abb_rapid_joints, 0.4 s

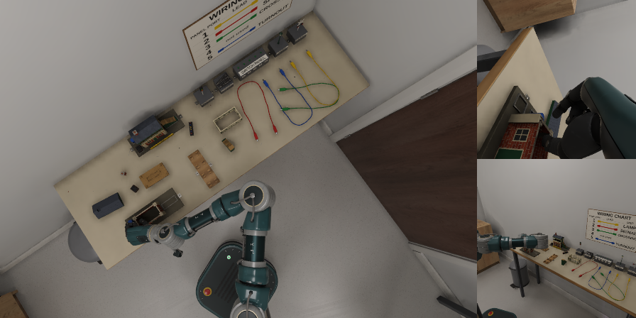R joints 84 66 -105 124 25 -34 19, 534 -141 69, 59 -16 -79, 42 90 14, 16, tips 15 25 125, 15 68 126, 7 44 74, -10 40 66, -21 39 59. Torso joints 627. Base. Camera 276 -451 1277, 6 -9 -99, -84 -54 0
MoveAbsJ [84.3,65.7,-104.8,124.5,24.9,-33.6,18.8], vmax, fine, tool0;
g_MoveTo 15.7;
Set_thumb [14.7,25.5,124.8];
Set_index [14.7,68.1,125.5];
Set_middle [6.5,44.2,73.9];
Set_ring [-9.6,40.0,66.0];
Set_little [-21.0,39.4,59.3];
Set_torso [627.1];
Set_base [0.0,0.0,0.0];

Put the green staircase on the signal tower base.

MoveAbsJ [94.7,79.0,-111.1,126.5,45.8,-26.0,-3.6], vmax, fine, tool0;
g_MoveTo 20.8;
Set_thumb [14.8,22.0,124.7];
Set_index [14.8,71.5,125.5];
Set_middle [6.5,44.1,74.0];
Set_ring [-9.7,39.9,65.8];
Set_little [-20.8,39.4,59.5];
Set_torso [628.2];
Set_base [0.1,-0.2,0.0];
